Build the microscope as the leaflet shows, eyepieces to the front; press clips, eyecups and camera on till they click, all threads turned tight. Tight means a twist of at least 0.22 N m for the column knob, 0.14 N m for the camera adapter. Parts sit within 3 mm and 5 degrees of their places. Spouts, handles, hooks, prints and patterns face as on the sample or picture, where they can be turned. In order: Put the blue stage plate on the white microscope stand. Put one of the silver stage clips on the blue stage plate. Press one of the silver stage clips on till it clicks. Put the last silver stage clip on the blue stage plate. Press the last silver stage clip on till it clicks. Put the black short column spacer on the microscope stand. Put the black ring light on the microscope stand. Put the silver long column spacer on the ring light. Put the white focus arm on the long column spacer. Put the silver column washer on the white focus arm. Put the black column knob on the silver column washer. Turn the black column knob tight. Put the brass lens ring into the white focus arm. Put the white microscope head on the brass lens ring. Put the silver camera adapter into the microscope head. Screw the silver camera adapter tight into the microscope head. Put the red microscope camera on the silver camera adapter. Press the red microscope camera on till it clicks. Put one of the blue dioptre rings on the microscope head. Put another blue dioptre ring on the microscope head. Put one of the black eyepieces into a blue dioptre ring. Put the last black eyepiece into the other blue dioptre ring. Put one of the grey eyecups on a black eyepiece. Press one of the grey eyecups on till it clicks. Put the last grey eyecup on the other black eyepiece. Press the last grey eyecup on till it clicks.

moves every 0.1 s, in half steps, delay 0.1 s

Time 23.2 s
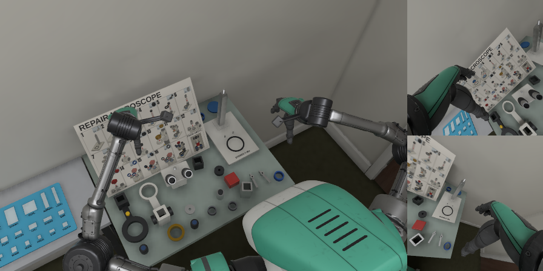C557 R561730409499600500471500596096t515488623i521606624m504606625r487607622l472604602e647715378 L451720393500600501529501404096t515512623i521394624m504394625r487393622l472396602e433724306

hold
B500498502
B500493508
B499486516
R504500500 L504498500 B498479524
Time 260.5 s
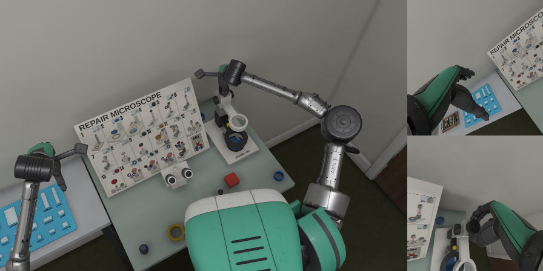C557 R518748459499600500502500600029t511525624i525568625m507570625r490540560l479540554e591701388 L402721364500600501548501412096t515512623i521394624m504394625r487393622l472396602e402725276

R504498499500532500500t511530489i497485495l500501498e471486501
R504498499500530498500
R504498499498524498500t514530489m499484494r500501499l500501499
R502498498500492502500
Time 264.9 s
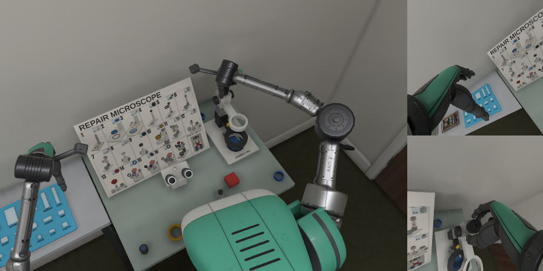C557 R518747459498600501521500598046t515516625i524577625m506577625r490540566l478540559e587699389 L402720364500600501548501412096t515512623i521394624m504394625r487393622l472396602e402725276

R499466497499500497500t500498500i500502500m500502500
R495468483501490498500t500494500i500506500m500506500
R490480469500480500500t500498500i500502500m500502500
R485492457500472500500t500493500i500507500m500507500
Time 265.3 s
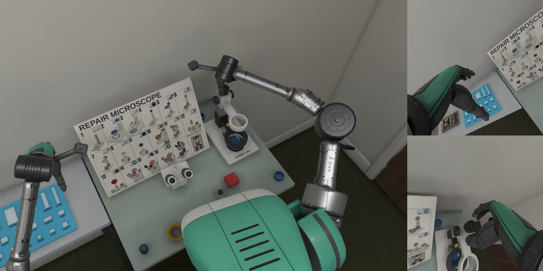C557 R517741457499600501516499599056t515512625i524582626m506582625r490540566l478540559e586697388 L402721364500600501548501412096t515512623i521394624m504394625r487393622l472396602e402725276

R484502450500466500500e533500490
R482508447500462500500e536502489
R480508447497462501500e532506492
R480508447497464501500
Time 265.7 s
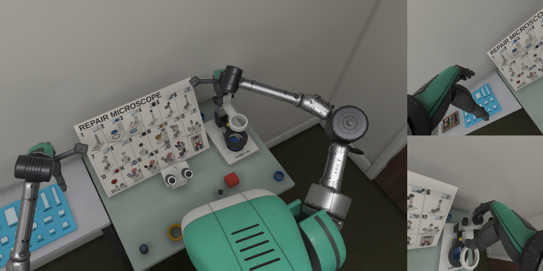C557 R513742446499600501491499600066t514506625i524587626m506588625r490540566l478540559e593697386 L402721364500600501548501412096t515512623i521394624m504394625r487393622l472396602e402725276

R482508447500464500500
R482512447500464500500
R480512447500462500500
R482516449498462499500
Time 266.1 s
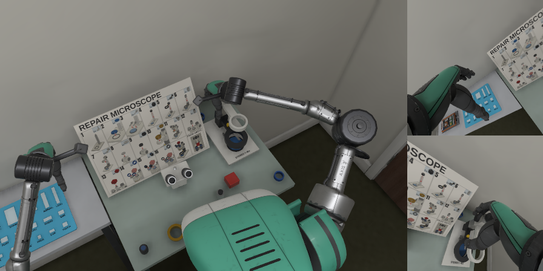C557 R509744435499600501465499594066t514506625i524588626m506588625r490540566l478540559e599700385 L402720364500600501548501412096t515512623i521394624m504394625r487393622l472396602e402725276

R482516449497464501500
R482520449499464502500e517508495
R484522450500464500500
R483522452500462500500
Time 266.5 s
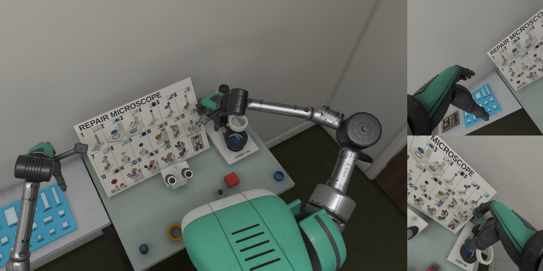C557 R505748424499600500440499580066t514506625i524588626m506588625r490540566l478540559e603702384 L402720364500600501548501412096t515512623i521394624m504394625r487393622l472396602e402725276

R483524452499462502500
R483524452497464501500
R483524452498464499500
R483524452500464500500
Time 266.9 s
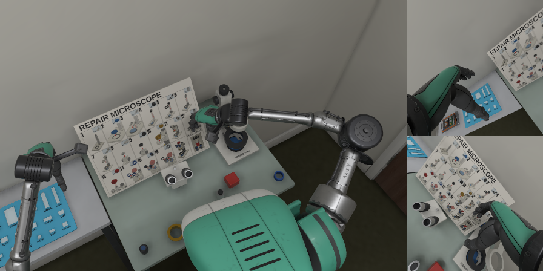C557 R501753413499600500421500561066t514506625i524588626m506588625r490540566l478540559e605706384 L402720364500600501548501412096t515512623i521394624m504394625r487393622l472396602e402725276

R484526450500464500500
R483524452499462502500
R483524452499462502500e494506504
R483524452498464499500
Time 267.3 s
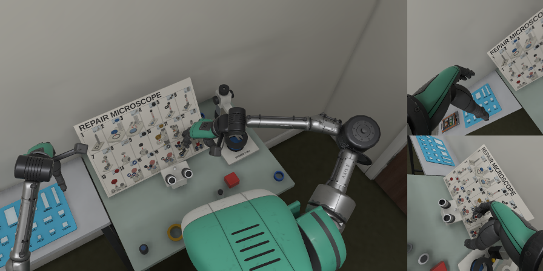C557 R497758403499600500407499537066t514506625i524588626m506588625r490540566l478540559e605708385 L402720364500600501548501412096t515512623i521394624m504394625r487393622l472396602e402725276

R482524449498464499500
R481524451500464500500
R483524452500464500500
R483526452499462502500
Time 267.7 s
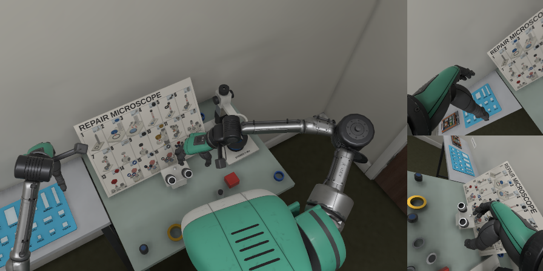C557 R493764393500600500401500511066t514506625i524588626m506588625r490540566l478540559e602710387 L402720364500600501548501412096t515512623i521394624m504394625r487393622l472396602e402725276

R483526452499462502500
R483524452500464500500e475506512
R484524450498464499500e470506513
R482524449498464499500e468506514
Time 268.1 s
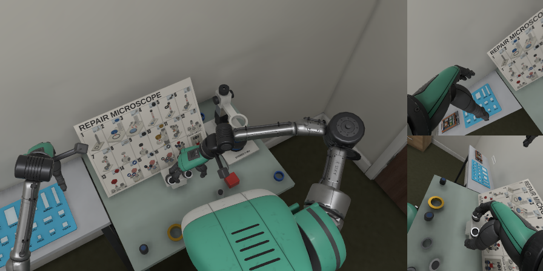C557 R490769382500600500401500483066t514506625i524588626m506588625r490540566l478540559e598712390 L402720364500600501548501412096t515512623i521394624m504394625r487393622l472396602e402725276

R483526452500464500500
R482524454500464500500
R483524452499462502500
R483524452499462502500
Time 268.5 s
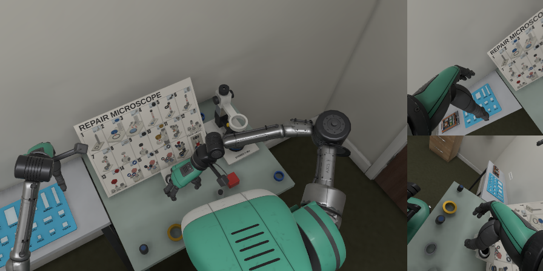C557 R486775372500600500410500457066t514506625i524588626m506588625r490540566l478540559e590714393 L402720364500600501548501412096t515512623i521394624m504394625r487393622l472396602e402725276

R484524450500464500500
R481524451500464500500e448514510
R483524452500464500500e449514508
R483524452500464500500e451516506
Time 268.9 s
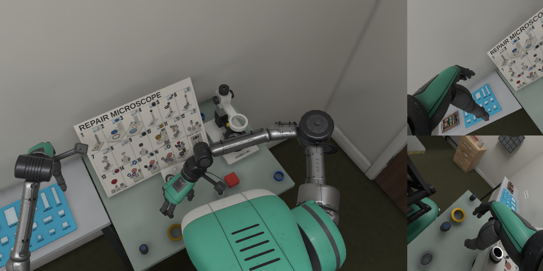C557 R482780361500600500425500434066t514506625i524588626m506588625r490540566l478540559e580718396 L402720364500600501548501412096t515512623i521394624m504394625r487393622l472396602e402725276

R483524452498464499500e447522505
R484524454500466500500e448522503
R487526459500470500500e455520501
R490528473500480500500
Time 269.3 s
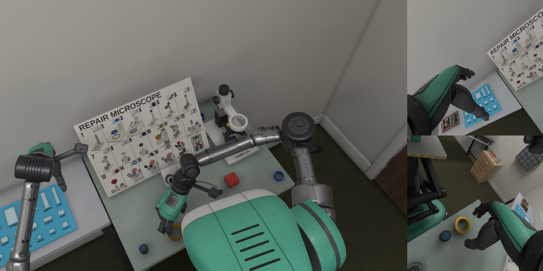C557 R478786351500600500445500417066t514506625i524588626m506588625r490540566l478540559e569722397 L402721364500600501548501412096t515512623i521394624m504394625r487393622l472396602e402725276

R495532483500488500500
R500528494
R501516498
hold
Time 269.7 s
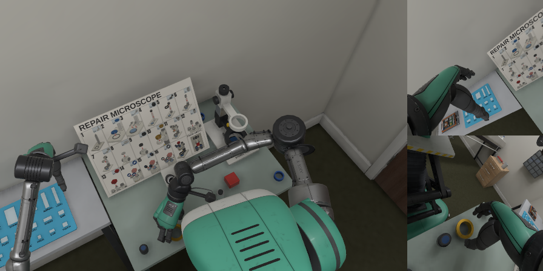C557 R477792348501600500452500413066t514506625i524588626m506588625r490540566l478540559e563726397 L402720364500600501548501412096t515512623i521394624m504394625r487393622l472396602e402725276

hold
hold
hold
R500500500
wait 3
R503504499
R504508499499498502500
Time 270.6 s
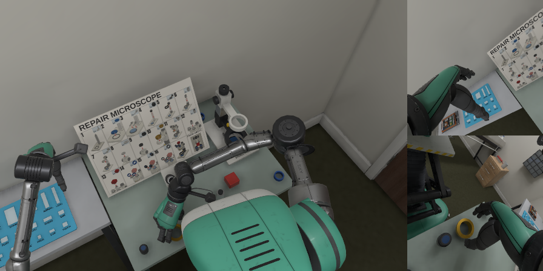C557 R477792348500600500451500413066t514506625i524588626m506588625r490540566l478540559e563726397 L402720364500600501548501412096t515512623i521394624m504394625r487393622l472396602e402725276

R507516498
R509524499499498502500
R507528498
R504526499500498500500e496506499
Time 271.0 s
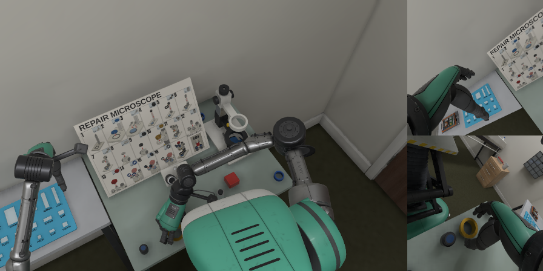C557 R479796348499600499452499412066t514506625i524588626m506588625r490540566l478540559e565729397 L402720364500600501548501412096t515512623i521394624m504394625r487393622l472396602e402725276

R502520501
R500510500
hold
R500500500
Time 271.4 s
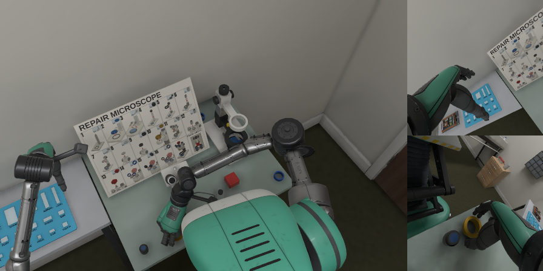C557 R479800348500600499453499412066t514506625i524588626m506588625r490540566l478540559e564730397 L402721364500600501548501412096t515512623i521394624m504394625r487393622l472396602e402725276

R500500500t501502500i500498500m500497500
Rt501505500i500495500m500495500
Rm500495500
Rt500504500i500495500m500495500
Rt500504500i500495500m500495500
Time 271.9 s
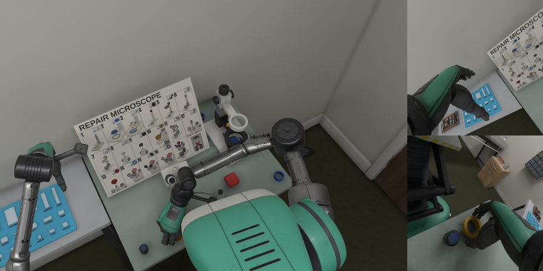C557 R479800348500600499453499412058t515510625i524583626m506583625r490540566l478540559e564730397 L402720364500600501548501412096t515512623i521394624m504394625r487393622l472396602e402725276

Rt500504500i500495500m500495500
Rt500499500i500495500m500498500
Rt500505500i500498500m500498500
Rt501517498i499494499m500493498r500500497l501500498
Rt502528495i499489498m500488497
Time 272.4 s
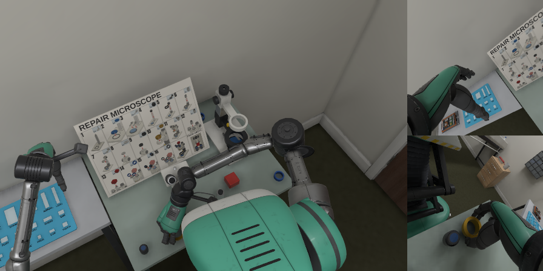C557 R479800348500600499453499412053t515511625i524579626m506579626r490540566l478540559e564730397 L402720364500600501548501412096t515512623i521394624m504394625r487393622l472396602e402725276

Rt502529494i498487498m500486496r500500497l501500497
Rt502530493i498484497m500484496r500500497
Rr500500497l500500498
Rr500500497l500500498
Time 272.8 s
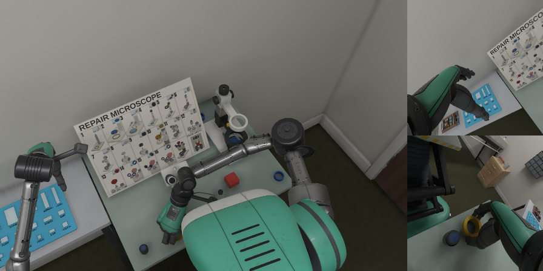C557 R479800348500600499453499412050t516514624i524579625m506579625r490540562l479540556e564730397 L402720364500600501548501412096t515512623i521394624m504394625r487393622l472396602e402725276

Rr500500497l500500498
hold
R500496500r500501497l500501498
R500490500
R502476501
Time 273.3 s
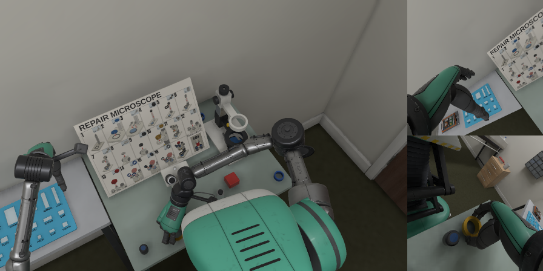C557 R479800348500600499453499412050t516514624i524579625m506578625r490541558l479540553e564730397 L402720364500600501548501412096t515512623i521394624m504394625r487393622l472396602e402725276

R503464503t501530493r499501499l500501498
R514454520500506500500
R526450541500514500500
R535442559500518500500r500501499e570472499
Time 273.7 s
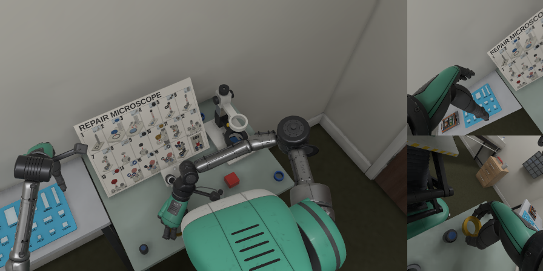C557 R481792351499600499450499413050t515514624i524579625m506579625r490542557l478541551e567727397 L402721364500600501548501412096t515512623i521394624m504394625r487393622l472396602e402725276

R542438568500520500500e576472495
R545436573500522500500e580476490
R546436575500524500500e577478484
R546434575500524500500
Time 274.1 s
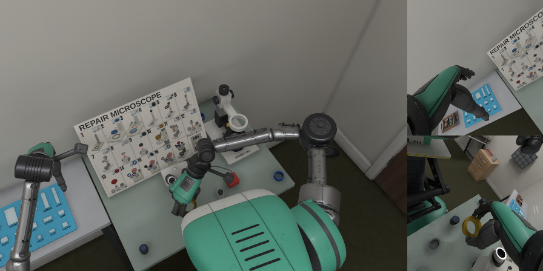C557 R490779366499600500437499422050t515514624i524579625m506579625r490542556l478541551e583722396 L402720364500600501548501412096t515512623i521394624m504394625r487393622l472396602e402725276

R548436576499522497500
R547438578499522497500
R547440580500524500500
R548446582500524500500e550490477
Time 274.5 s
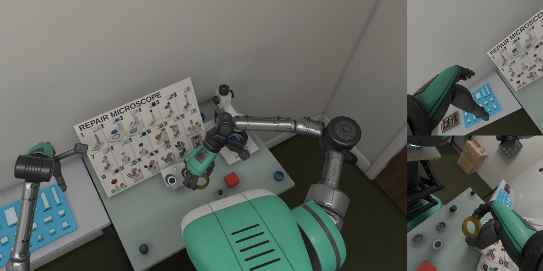C557 R500765382499600499425498434050t515514624i524579625m506579625r490542556l478541551e598719391 L402720364500600501548501412096t515512623i521394624m504394625r487393622l472396602e402725276

R552452583501524498500e541490478
R555462587501524498500e534498482
R553468590500524500500e529498485
R555476591500524500500
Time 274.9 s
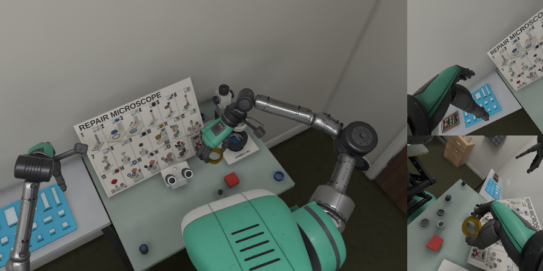C557 R511756401498600499414498449050t515514624i524579625m506579625r490542556l478541551e607718387 L402721364500600501548501412096t515512623i521394624m504394625r487393622l472396602e402725276

R557478592501522498500
R557484592501522498500
R555484591500522500500
R551488585502522501500
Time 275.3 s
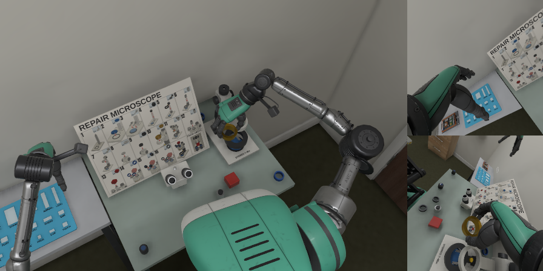C557 R523752420498600499407498464050t515514624i524579625m506578625r490542556l478541551e611719385 L402720364500600501548501412096t515512623i521394624m504394625r487393622l472396602e402725276

R545494577503520499500e500494500
R532512554501514498500
R517524529
R507526511501502498500
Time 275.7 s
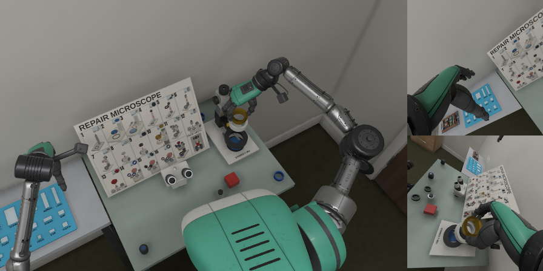C557 R532752434498600499403498476050t515514624i524579625m506578625r490542556l478541551e611719384 L402720364500600501548501412096t515512623i521394624m504394625r487393622l472396602e402725276

R501516503
R500506500502502501500
hold
hold
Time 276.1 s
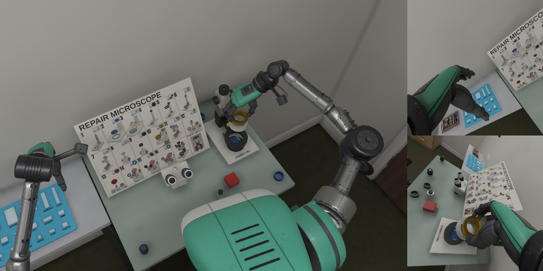C557 R532756436498600500403498477050t515514624i524579625m506579625r490542556l478541551e612720384 L402720364500600501548501412096t515512623i521394624m504394625r487393622l472396602e402725276

hold
hold
R497502497
R497504497
R499504497
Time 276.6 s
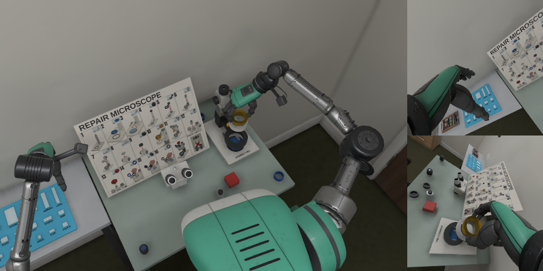C557 R532756435498600500403498477050t515514624i524579625m506579625r490542556l478541551e612720384 L402720364500600501548501412096t515512623i521394624m504394625r487393622l472396602e402725276

R500504500
R500504500
R497502501
R498500499
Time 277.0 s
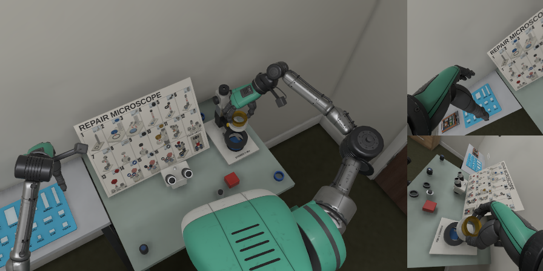C557 R532757435498600500403498477050t515514624i524579625m506579625r490542556l478541551e612721384 L402720364500600501548501412096t515512623i521394624m504394625r487393622l472396602e402725276

R499500497
hold
R503500499
hold
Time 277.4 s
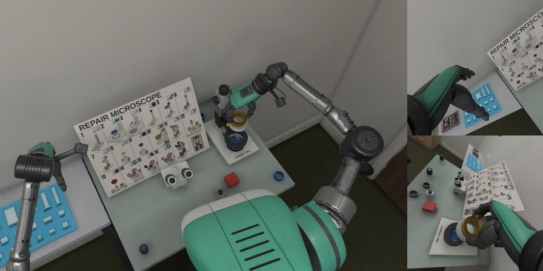C557 R531757435498600500403498477050t515514624i524579625m506579625r490542556l478541551e612721384 L402720364500600501548501412096t515512623i521394624m504394625r487393622l472396602e402725276

R503500499
R502500501
R501502503
R500502500
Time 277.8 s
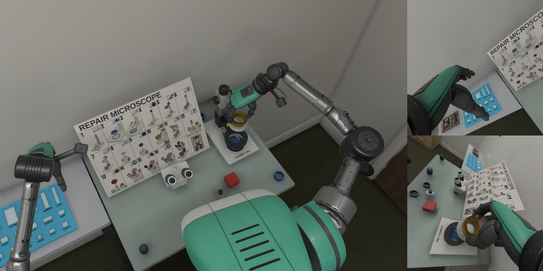C557 R532757435498600500403498477050t515514624i524579625m506578625r490542556l478541551e612721384 L402720364500600501548501412096t515512623i521394624m504394625r487393622l472396602e402725276

R498502499
hold
hold
hold
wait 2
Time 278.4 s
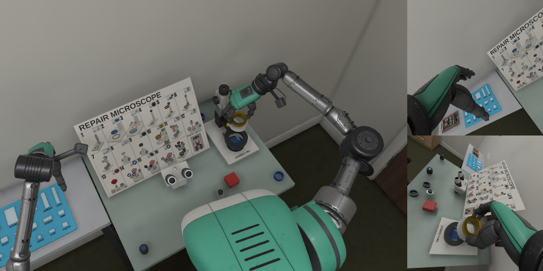C557 R532758435498600500403498477050t515514624i524579625m506578625r490542556l478541551e612721384 L402720364500600501548501412096t515512623i521394624m504394625r487393622l472396602e402725276

hold
R501500498
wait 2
R500502500
R500506500
R500508500
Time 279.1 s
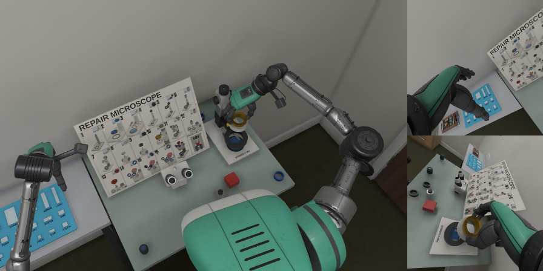C557 R532758435498600500403498477050t515514624i524579625m506578625r490542556l478541551e612721384 L402720364500600501548501412096t515512623i521394624m504394625r487393622l472396602e402725276

R501506498503500499500
R501504498
hold
hold
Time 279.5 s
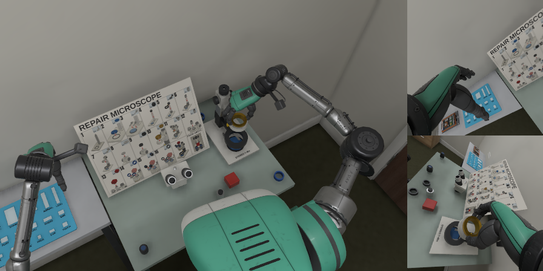C557 R532760435499600501403499477050t515514624i524579625m506578625r490542556l478541551e613722384 L402720364500600501548501412096t515512623i521394624m504394625r487393622l472396602e402725276

R504500501
R508500503
R509500503t503530493i499484498m499484496
R509502505
R507502505
